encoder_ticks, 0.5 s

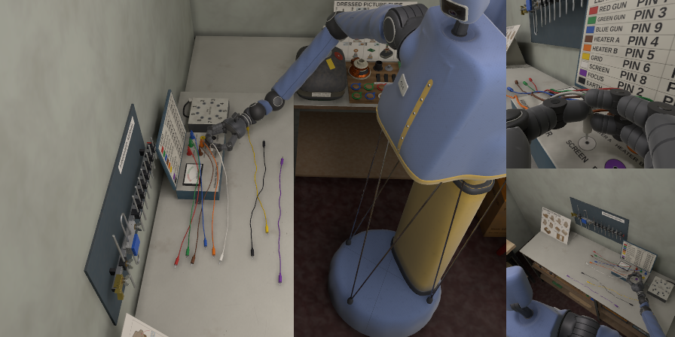R joints 0 59 -39 99 20 15 141, 750 -392 915, 87 49 -4, 49 -87 2, 0, tips 0 -13 159, 15 3 161, -15 11 161. Torso joints 865. Base. Camera 898 1048 2503, -14 -62 -77, -97 24 -2
2050,2724,1604,3173,2271,2222,3647,0,0,-13,159,15,3,161,-15,11,161,865,0,0,2048

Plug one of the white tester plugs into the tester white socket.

2057,2716,1599,3162,2262,2222,3633,0,0,-3,153,15,-5,155,-15,1,156,865,0,0,2048
